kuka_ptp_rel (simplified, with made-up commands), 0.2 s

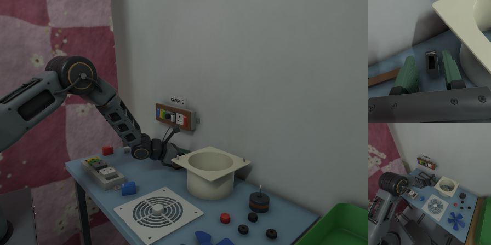R joints -19 52 94 -133 42 -26, 690 114 859, 91 -22 -37, -23 -97 0, 39. Torso joints 462. Base. Camera 207 -607 1242, 52 81 -27, 84 -55 -1

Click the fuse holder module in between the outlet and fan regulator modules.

PTP_REL {A1 0.50, A2 2.00, A3 -2.37, A4 -0.16, A5 -0.41, A6 -0.21}
GRIP(30.6)
